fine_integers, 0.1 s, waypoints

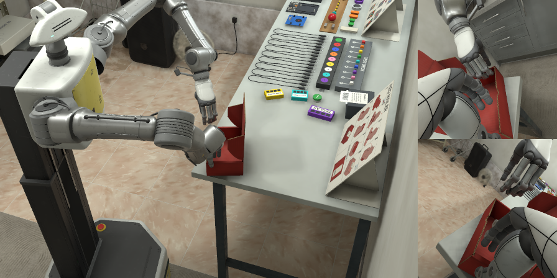R 513 66 902, 0 0 -100, -7 100 0, 34, tips 15 26 134, 24 76 135, 7 76 135, -11 76 132. L 463 252 958, -1 1 -100, -43 90 1, 49, tips 13 -18 134, 25 -83 135, 6 -83 135, -12 -84 132. Base. Camera 741 -1289 2240, -13 73 -67, 99 13 -4
51315,6616,90212,1082,-31380,21,3379,1454,2602,13401,2446,7606,13518,676,7596,13529,-1119,7614,13170,46282,25224,95820,6837,-30621,-144,4869,1331,-1832,13374,2515,-8331,13544,616,-8312,13499,-1154,-8379,13168,0,0,0

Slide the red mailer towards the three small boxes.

51315,6616,87712,690,-31379,-38,3345,1394,2684,13356,2444,7611,13516,674,7602,13525,-1122,7674,13171,46276,25165,95802,6972,-30627,-27,4851,1358,-1801,13379,2513,-8346,13545,614,-8318,13497,-1152,-8390,13170,-2,-4,-3
